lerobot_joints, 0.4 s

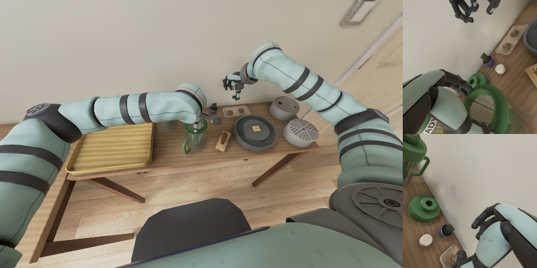R joints 52 62 -32 112 85 -92 64, 527 -228 207, 2 1 -100, 96 26 2, 27, tips 13 11 92, 13 66 91, 5 37 62. L joints 83 24 -69 107 80 -110 117, 442 -74 171, -1 0 -100, -97 25 1, 67, tips 13 2 105, 17 -78 106, 3 -77 105. Torso joints 268. Base. Camera 120 -18 564, 55 -13 -82, -21 -98 2
{"right_j1.pos": 52.3, "right_j2.pos": 62.3, "right_j3.pos": -32.0, "right_j4.pos": 112.2, "right_j5.pos": 85.5, "right_j6.pos": -91.6, "right_j7.pos": 63.7, "right_grip.pos": 34, "right_thumb_x.pos": 13.1, "right_thumb_y.pos": 11.2, "right_thumb_z.pos": 91.5, "right_index_x.pos": 13.2, "right_index_y.pos": 65.7, "right_index_z.pos": 91.4, "right_middle_x.pos": 5.1, "right_middle_y.pos": 36.8, "right_middle_z.pos": 62.4, "left_j1.pos": 83.3, "left_j2.pos": 23.9, "left_j3.pos": -68.8, "left_j4.pos": 106.9, "left_j5.pos": 79.8, "left_j6.pos": -109.5, "left_j7.pos": 117.0, "left_grip.pos": 83, "left_thumb_x.pos": 13.2, "left_thumb_y.pos": 2.4, "left_thumb_z.pos": 104.7, "left_index_x.pos": 17.4, "left_index_y.pos": -77.7, "left_index_z.pos": 105.7, "left_middle_x.pos": 3.2, "left_middle_y.pos": -77.2, "left_middle_z.pos": 105.3, "t1.pos": 268.2, "forward.pos": 0.0, "left.pos": 0.0, "turn_left.pos": 0.0}

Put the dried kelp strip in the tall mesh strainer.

{"right_j1.pos": 52.5, "right_j2.pos": 49.1, "right_j3.pos": -35.7, "right_j4.pos": 95.8, "right_j5.pos": 69.1, "right_j6.pos": -84.0, "right_j7.pos": 58.4, "right_grip.pos": 14, "right_thumb_x.pos": 13.9, "right_thumb_y.pos": 20.9, "right_thumb_z.pos": 90.6, "right_index_x.pos": 14.6, "right_index_y.pos": 56.0, "right_index_z.pos": 91.2, "right_middle_x.pos": 5.0, "right_middle_y.pos": 36.8, "right_middle_z.pos": 62.3, "left_j1.pos": 81.9, "left_j2.pos": 30.6, "left_j3.pos": -62.9, "left_j4.pos": 113.3, "left_j5.pos": 79.6, "left_j6.pos": -106.4, "left_j7.pos": 119.6, "left_grip.pos": 99, "left_thumb_x.pos": 13.2, "left_thumb_y.pos": 6.6, "left_thumb_z.pos": 104.6, "left_index_x.pos": 17.4, "left_index_y.pos": -84.5, "left_index_z.pos": 105.7, "left_middle_x.pos": 3.2, "left_middle_y.pos": -85.6, "left_middle_z.pos": 105.3, "t1.pos": 267.7, "forward.pos": 0.1, "left.pos": 0.0, "turn_left.pos": 0.0}
